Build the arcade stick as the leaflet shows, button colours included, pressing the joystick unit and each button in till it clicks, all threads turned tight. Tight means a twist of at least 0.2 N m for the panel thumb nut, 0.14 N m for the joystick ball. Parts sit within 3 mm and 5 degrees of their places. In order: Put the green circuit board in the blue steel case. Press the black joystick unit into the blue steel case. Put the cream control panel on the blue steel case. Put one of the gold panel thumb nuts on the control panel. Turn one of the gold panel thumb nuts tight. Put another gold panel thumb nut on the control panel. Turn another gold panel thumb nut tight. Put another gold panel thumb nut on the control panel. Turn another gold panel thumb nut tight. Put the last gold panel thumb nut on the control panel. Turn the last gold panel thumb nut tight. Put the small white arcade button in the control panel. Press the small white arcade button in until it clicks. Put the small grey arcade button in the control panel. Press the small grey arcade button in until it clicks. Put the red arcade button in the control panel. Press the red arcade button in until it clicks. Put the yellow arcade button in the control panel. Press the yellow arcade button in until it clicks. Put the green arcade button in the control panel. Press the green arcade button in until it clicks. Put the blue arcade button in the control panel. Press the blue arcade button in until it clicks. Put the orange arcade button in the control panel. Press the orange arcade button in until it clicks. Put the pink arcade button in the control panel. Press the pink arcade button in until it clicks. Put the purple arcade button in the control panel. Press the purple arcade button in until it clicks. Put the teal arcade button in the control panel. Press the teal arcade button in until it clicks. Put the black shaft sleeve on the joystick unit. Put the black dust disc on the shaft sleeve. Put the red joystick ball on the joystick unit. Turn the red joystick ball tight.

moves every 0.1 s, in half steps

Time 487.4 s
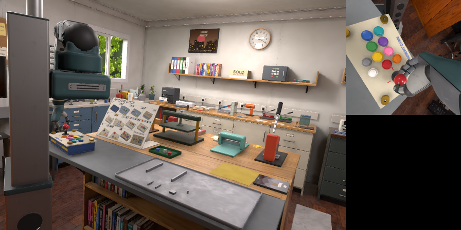C509 R350584577530580552461560431028t515524624i524567626m506568625e376461520

R489500509500606500500i499493498m500494498
R492500512500608500500t502513497
R494500513502610501500
R498500514502610501500t502514497i499493498
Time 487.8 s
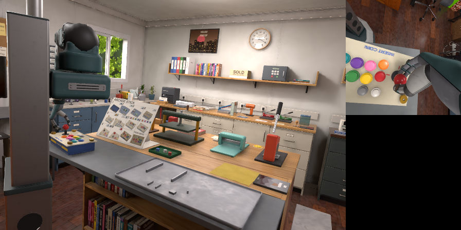C509 R349584578557580520425560472028t515524624i524567626m507567625e376468522

R502500515502610501500
R502500513502610501500
R507500512500612500500
R509500511500612500500
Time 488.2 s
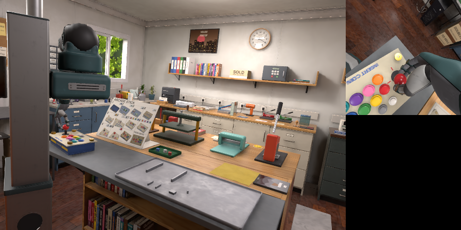C509 R350584579550580467433560544028t515524624i525567625m507567625e380473524

R510500509502612501500
R512500508502612501500
R513500504500612500500
R514502502500612500500
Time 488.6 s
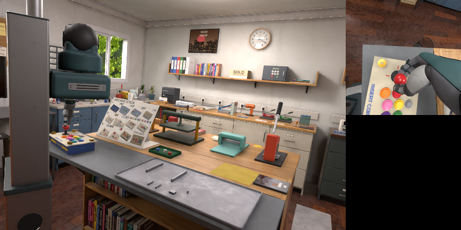C509 R350584579509580440488560579028t516524624i525567625m507567625e384470526

R515500500500608500500
R514500496500608500500
R512502493500606500500
R511500491500606500500
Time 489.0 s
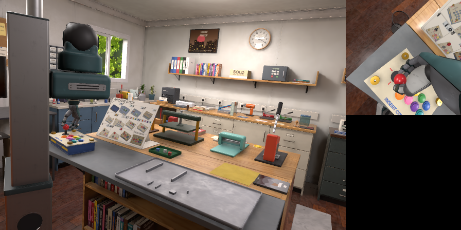C509 R351584579468580449543560567028t516524624i525567625m507567625e386463526

R509500490500604500500
R507500490500602500500
R506500487500602500500
R502500486500602500500
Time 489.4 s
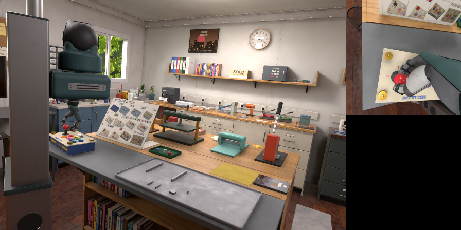C509 R352584578440580493579560511028t516524624i525567625m507567625e385457525

R500500487498600499500
R498500487498594499500
R497500491500578500500
R498500493500556500500t501510498i499494499m500496499
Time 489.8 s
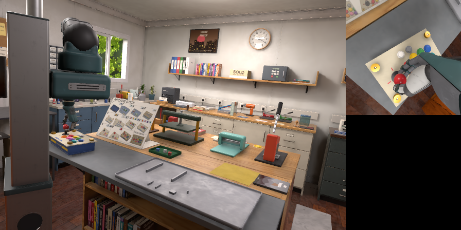C509 R351584578448579532568561459028t516524624i525567625m507567625e382455523

R499500496498530499500t500503500i499498500m500499500
Rt500499500i500501500m500501500
Rt500497500i500503500m500503500
Rt500496500i500505500m500505500
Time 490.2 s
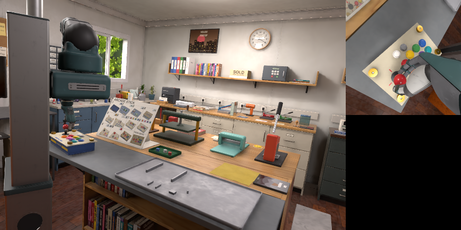C509 R352584577453580538562560450032t515521625i525568626m507568625e382455522

Rt500493500i500510500m500509500
Ri499508500m500507500
Rt500498500i499505500
hold
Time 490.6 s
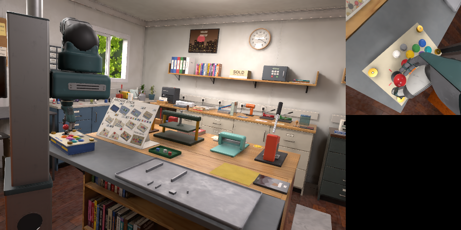C509 R351584577453580538562560450046t515516625i524577626m507576625e382455522

hold
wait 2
R500498500500496500500
R502500501500480500500
R505500504500458500500
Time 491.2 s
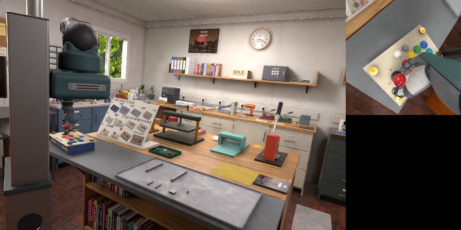C509 R351584577451580535565560454045t515517625i524577626m507577625e382455523

R506500508500432500500
R503500511500412500500
R500500513502402501500
R500498513502400501500
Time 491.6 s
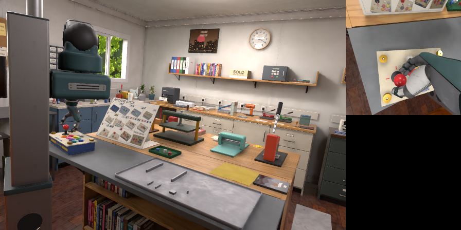C509 R352584578440580495580560507045t515517625i524577626m507577625e385456524

R498498512500398500500
R495500509500396500500
R493500510500396500500
R491500508500394500500
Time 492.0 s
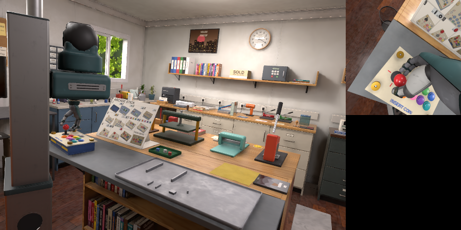C509 R351584579461580454552560561045t515517625i524577626m507577625e386462526

R490500505500394500500
R489500503502392501500
R487500502502392501500
R485498500500390500500
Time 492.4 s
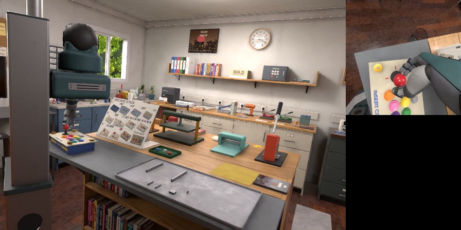C509 R350584579506580440492560580045t515517625i524577626m507577625e384468526

R487500494500388500500
R488500492500388500500
R490500491500388500500
R493498489500386500500
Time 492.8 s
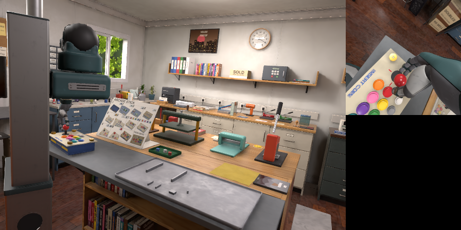C509 R350584579549580465435560547045t515517625i524577626m507577625e381473525

R495498488500386500500
R496500486500388500500
R500500485500388500500
R502500486500390500500
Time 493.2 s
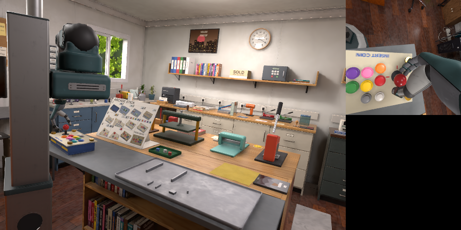C509 R349584578559580513422560483045t515517625i524577626m507577625e377469522

R506498487500390500500
R508500488500392500500
R509500490500394500500
R511498493500394500500
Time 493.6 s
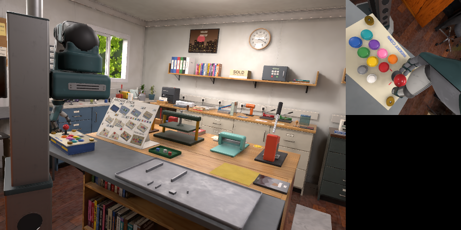C509 R350585577531580552458560432045t515517625i524577626m507577625e376462521

R512498495498394499500
R513500498498402499500t500502500i500499500
R511500499500420500500t500507499i500497499m500498499
R506500500500442500500t500502500i500497500m500498500
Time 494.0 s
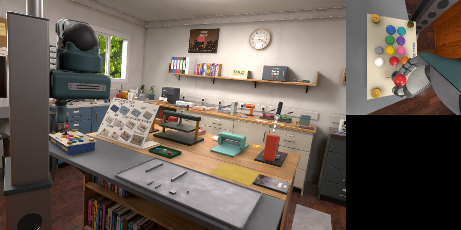C509 R351584577496580560505560421043t515519625i524576626m507577625e378457520

R504500499500468500500t500505499i500498500m500498500
Rt500499500
Rt500499500
Rt500498500
Rt500504500i500495500m500496500
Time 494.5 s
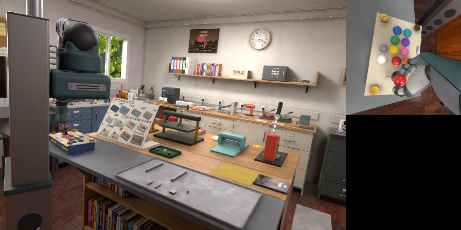C509 R351584577487580559516560422039t515520624i524574626m507575625e378456521

R500500500500502500500
R500500500500504500500i500495500m500496500
R500500500500504500500t500499500i500494500m500496500
Ri500495500m500496500
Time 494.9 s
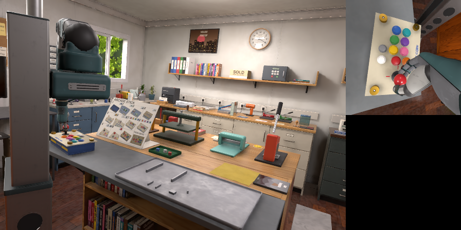C509 R351584577489580559515560422032t515522624i524568626m507569625e378456521

R500500500500502500500i500497500m500496500
R498500499500506500500i500500499m500496500
R496498499500522500500t500502500i500498499m499500500
R494498500500544500500t501507499i500495499m500498499
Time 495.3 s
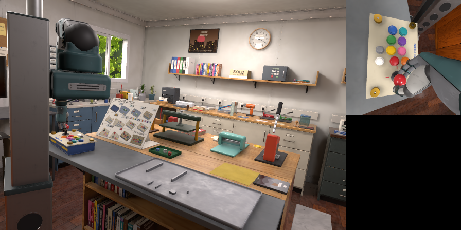C509 R351584577493580560509560421031t515521624i524567625m506567625e378457520

R491500502500570500500t501511498i499493499m500496498
R489500503500590500500m500497499
R488500505500602500500i499493499m500496499
R489500507500606500500
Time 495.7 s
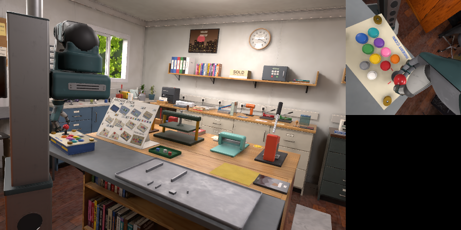C509 R350584577535580549454560435027t514523624i524565626m507566625e376461520

R491500510500606500500t502509498i499493498m500495499
R493500510502606501500t502511498i498492498
R496500513502608501500t503512497m499494498
R498500514502610501500
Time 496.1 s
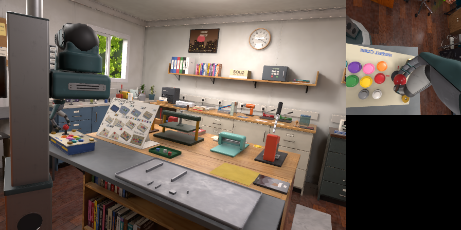C509 R349584578560580509421560488027t514524624i524565626m506566625e376468522

R502500513502610501500
R504500514500612500500t502512498
R507502512500614500500
R511500512502612501500
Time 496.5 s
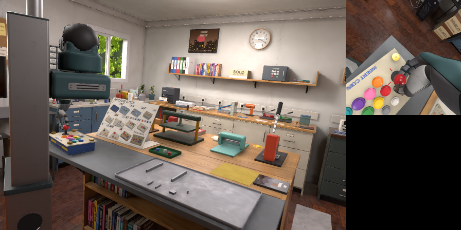C509 R349584579546580462439560551027t514524624i524565626m506566625e380473524

R512500508502612501500
R515502507500612500500
R516500503500610500500
R515500500500610500500
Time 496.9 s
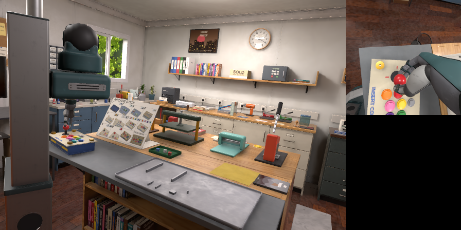C509 R350584580503580440496560580027t515524624i524565626m506566625e384470526

R516502496500610500500
R514500494500608500500
R513500491500606500500
R512502489500606500500
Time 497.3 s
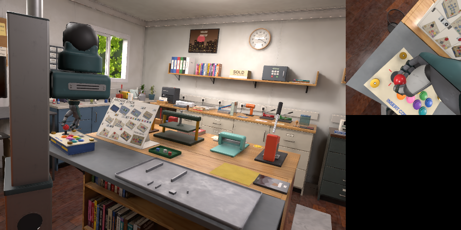C509 R351584579458580457555560558027t515524624i524565626m506565625e386463526

R508502488500604500500i499492497m500496498
R506500487500602500500
R504500487498600499500
R502500486498600499500
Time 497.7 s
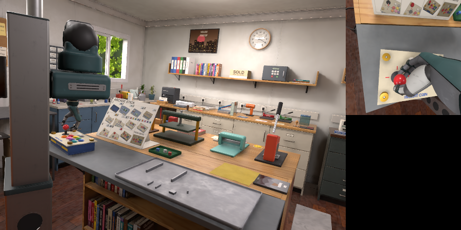C509 R352585578440580498580560504027t514523624i524565625m506565624e385457525

R498500487500600500500
R495500488500596500500
R497500491498578499500
R496500493498556499500t502509498i499494498m500497499
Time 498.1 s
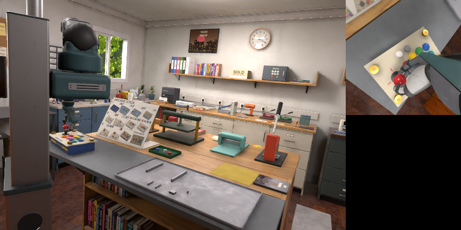C509 R352585577450580534566560455027t514524624i524565625m506566624e382455523

R497500497500530500500t501503500i500498500m500499500
Rt500499500i500501500m500501500
R500500500t500497500i500503500m500503500
Rt500495500i500505500m500505500
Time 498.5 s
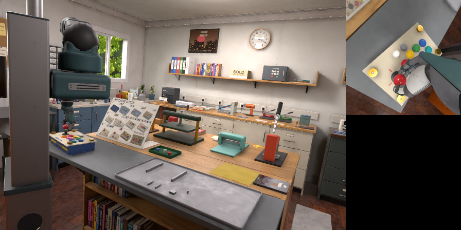C509 R352585577453580538562561450030t514522624i524567625m506567625e382455522

Rt500492500i500512500m500509500
Rt501496500i499509500
hold
Rm500502501
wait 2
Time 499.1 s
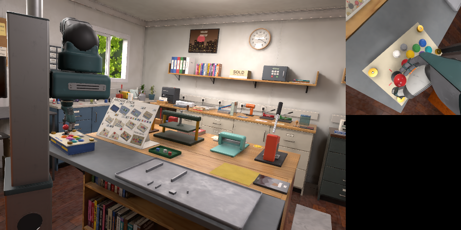C509 R351585577453580538562561450045t515516624i523577625m506577626e382455522

hold
R500498500500498500500
R501500502500480500500
R505500504500458500500
R506500508500432500500
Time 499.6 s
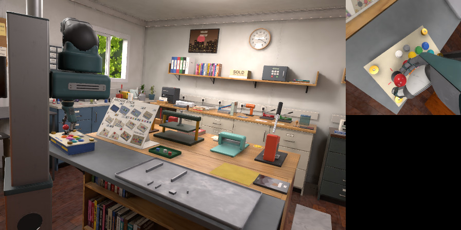C509 R352585578448580530569560460045t515516624i523577625m506577626e383455523

R503500509500412500500
R501500511500402500500
R500498513500400500500
R498500512500398500500
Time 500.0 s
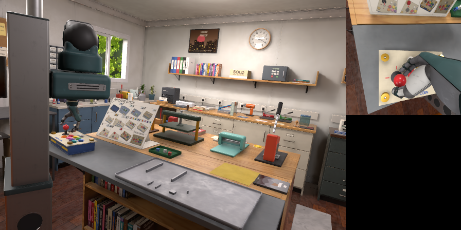C509 R352585578441580489579560514045t515516624i523577625m506577626e386457525

R495500511500396500500
R493498510502396501500
R491500508502396501500
R490500505500392500500
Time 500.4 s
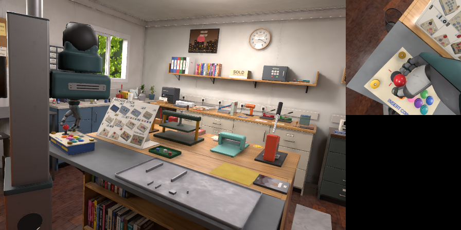C509 R351585579465580451546560566045t515516624i523577625m506577626e386463527

R489500503500392500500
R487500502500390500500
R485498500500390500500
R487500496500388500500
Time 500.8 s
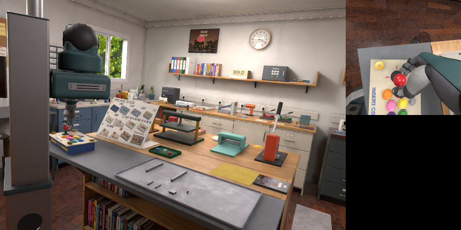C509 R350585579507580440491560579045t515516624i523577625m506577626e384471526

R488500492502388501500
R490500491500388500500
R491498489500388500500
R495500488500388500500
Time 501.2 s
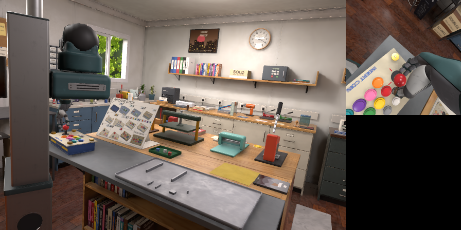C509 R349585579552580470431560540045t515516624i523577625m506577626e380473524

R498500487500386500500
R500498485500388500500
R502498486500390500500
R506500487500392500500
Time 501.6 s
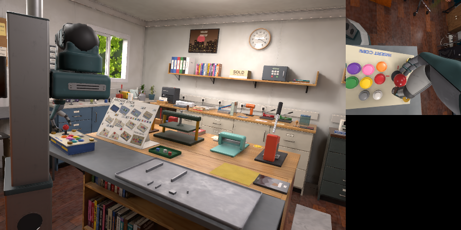C509 R349585578557580519424560475045t515516624i523577625m506577626e376467522

R508500488500392500500
R509498490500392500500
R511498493500394500500
R512500495498396499500
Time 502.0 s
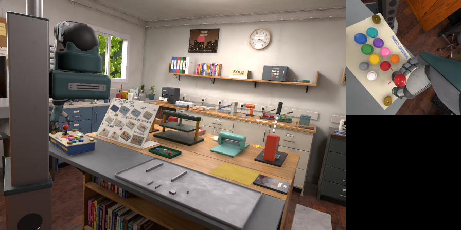C509 R350585577531580552459560432045t515516624i523577625m506577626e376460520

R513500498498400499500t500501500m500499500
R511500499500420500500t500505500i500498500m500497500
R506500500500444500500t500503500i500497500m500498500
R504500499500470500500t500505499m500497499
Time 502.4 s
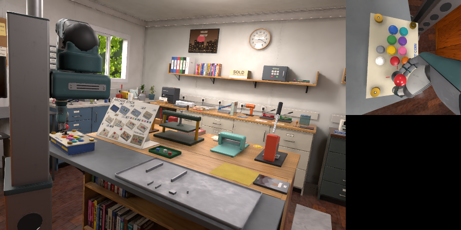C509 R351585577490580560512560421041t515519624i523576625m506575626e378457521

R502500501500490500500t499500500m501500500
R500500500500498500500t500499500
Rm500501500
Rt500504500i500495500m500495500
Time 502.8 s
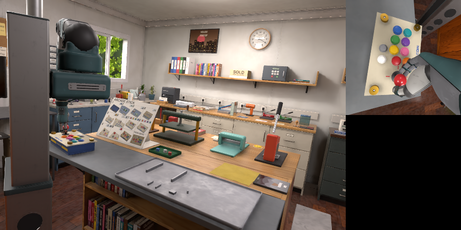C509 R351585577487580559516560422040t515520624i523574625m507574625e378456521

R500498500500502500500
R500498500500504500500i500495500m500495500
R500500500500504500500t500499500i500495500m500495500
Ri500495500m500495500
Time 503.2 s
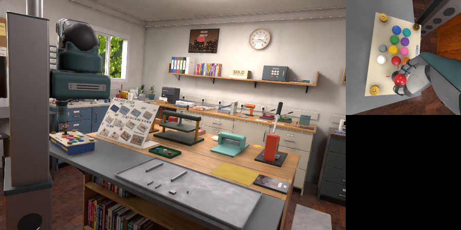C509 R351585577489580559515560422031t515523624i523568625m507569625e378456521

R501500498500502500500i500495500m500495500
R498498499500506500500t500503499i500499499m500499499
R496498501500524500500t501509499i500497499m500497499
R494500500500544500500t501513497i499495498m499495497
